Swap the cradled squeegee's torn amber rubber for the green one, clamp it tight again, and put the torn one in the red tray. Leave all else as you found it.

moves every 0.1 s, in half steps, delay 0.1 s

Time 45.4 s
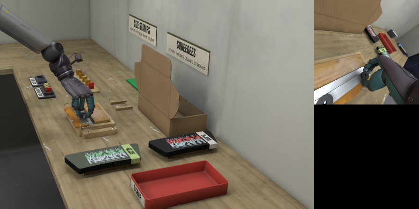C522 R443643574499600500590501457020t515530624i523565625m506563625r490540559l479539554e356537554

R498500502502392498500e476548361
R498500500502400498500
R500498500502404498500r500501499l500501499e490620329
R500498500502404498500
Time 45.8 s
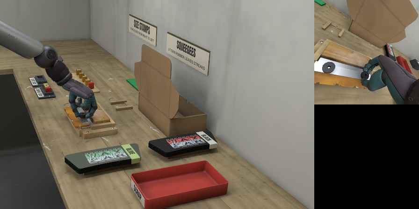C522 R443643574499600499598502518020t515530624i524565625m506564625r490541557l478540552e351542534

R500496500504402499500
R500496500504396499500t501514496r499501499l500501499
R500496500504388501500e534680432
R498498500504378501500
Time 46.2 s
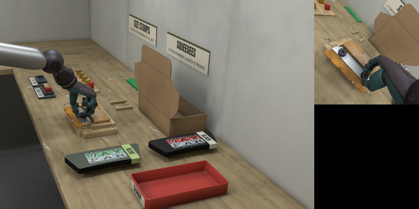C522 R443643574499600499573501568020t515530624i524565625m506564625r490542556l478542551e351567510

R498498500502368500500
R496498499502360500500e591596558
R496498501502356500500
R496498501502356502500
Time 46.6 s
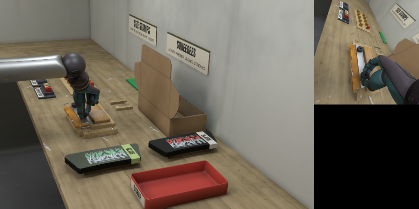C522 R444643574500600499508501600020t515530624i524565625m506564625r489543556l478542551e362590510

R496498501502356502500
R495496503502378502500e584510626
R496496501502420502500
hold
